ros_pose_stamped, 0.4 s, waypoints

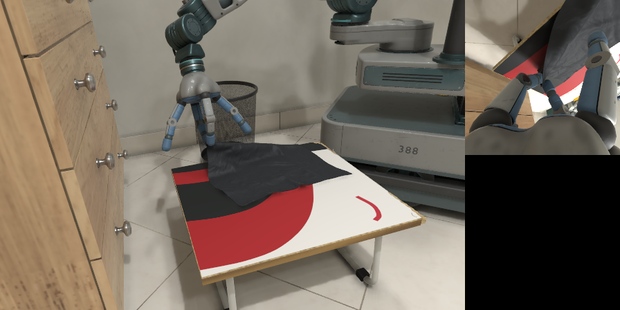R 437 532 293, -34 28 -90, -73 53 43, 0, tips 0 -7 160, 106 0 151, 0 12 160, -104 0 152. Camera 14 1151 609, 45 -78 -44, -88 -47 -6
pose: {position: {x: 0.4375, y: 0.5323, z: 0.2930}, orientation: {x: 0.437, y: -0.871, z: -0.203, w: 0.090}}
gripper: {position: 0.0000}
thumb: {thumb_x: 0.0000, thumb_y: -0.0067, thumb_z: 0.1597}
index: {index_x: 0.1060, index_y: 0.0000, index_z: 0.1514}
middle: {middle_x: 0.0000, middle_y: 0.0116, middle_z: 0.1599}
ring: {ring_x: -0.1041, ring_y: 0.0000, ring_z: 0.1523}

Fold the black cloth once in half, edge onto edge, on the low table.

pose: {position: {x: 0.4074, y: 0.5583, z: 0.3079}, orientation: {x: 0.527, y: -0.843, z: -0.096, w: 0.054}}
thumb: {thumb_x: 0.0000, thumb_y: 0.0057, thumb_z: 0.1529}
index: {index_x: 0.0979, index_y: 0.0000, index_z: 0.1557}
middle: {middle_x: 0.0000, middle_y: -0.0068, middle_z: 0.1500}
ring: {ring_x: -0.0978, ring_y: 0.0000, ring_z: 0.1560}
